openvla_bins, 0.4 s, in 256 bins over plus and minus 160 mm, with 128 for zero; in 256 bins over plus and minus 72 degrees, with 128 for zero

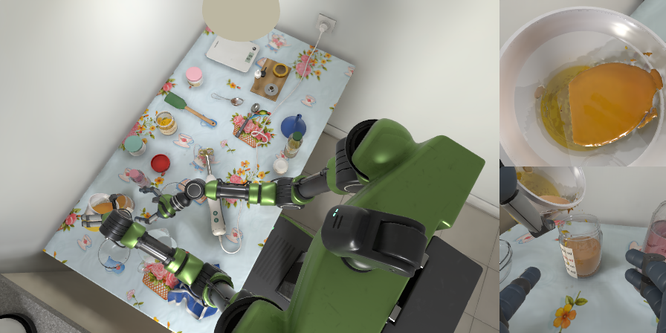R -415 146 1182, -94 -1 33, 12 -95 30, 91, tips 0 -55 146, 12 53 147, -12 53 147. L -549 183 1116, -83 4 56, 56 -6 83, 81, tips 0 50 145, 12 -48 147, -12 -47 147. Base. Camera 1264, 3 -30 -95

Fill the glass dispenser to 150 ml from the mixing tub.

128 128 128 128 128 128 185 128 128 128 128 128 128 128 128 128 125 133 133 145 144 123 134 128 128 128 128 128 128 128 128 128 128 128 128
